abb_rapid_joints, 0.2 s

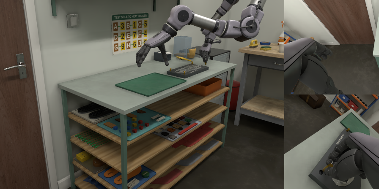R joints -48 57 75 135 -45 -124, 74 -516 925, 1 4 -100, 58 81 4, 4, tips 15 38 125, 21 58 126, 5 55 126, -12 41 59, -27 39 53. L joints 22 22 85 23 -70 -2, 592 424 1133, 0 0 -100, -100 0 0, 96, tips 15 12 123, 26 -105 124, 5 -106 125, -16 -106 122, -40 -102 103. Torso joints 727. Base. Camera 698 1483 1389, -5 -94 -35, -100 5 1
T_ROB_R: MoveAbsJ [-47.7,57.4,75.1,135.2,-44.6,-124.0], vmax, fine, tool0;
T_ROB_R: g_MoveTo 3.8;
T_ROB_R: Set_thumb [15.0,37.9,124.8];
T_ROB_R: Set_index [21.4,58.4,125.7];
T_ROB_R: Set_middle [5.0,54.9,125.9];
T_ROB_R: Set_ring [-11.6,41.2,59.0];
T_ROB_R: Set_little [-27.4,38.6,53.4];
T_ROB_L: MoveAbsJ [21.9,22.5,84.7,23.1,-70.1,-2.1], vmax, fine, tool0;
T_ROB_L: g_MoveTo 96.0;
T_ROB_L: Set_thumb [15.1,12.0,123.1];
T_ROB_L: Set_index [25.9,-105.4,124.4];
T_ROB_L: Set_middle [5.0,-106.2,125.3];
T_ROB_L: Set_ring [-16.1,-106.3,121.7];
T_ROB_L: Set_little [-39.7,-102.0,103.2];
Set_torso [726.7];
Set_base [0.0,0.0,0.0];

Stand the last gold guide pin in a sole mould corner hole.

T_ROB_R: MoveAbsJ [-44.4,54.4,72.3,130.6,-46.5,-123.0], vmax, fine, tool0;
T_ROB_R: g_MoveTo 0.0;
T_ROB_R: Set_thumb [15.5,43.9,122.3];
T_ROB_R: Set_index [21.4,54.7,124.6];
T_ROB_R: Set_middle [5.0,51.5,124.5];
T_ROB_R: Set_ring [-11.4,40.7,59.7];
T_ROB_R: Set_little [-27.1,38.7,53.3];
T_ROB_L: Set_thumb [15.0,11.9,123.1];
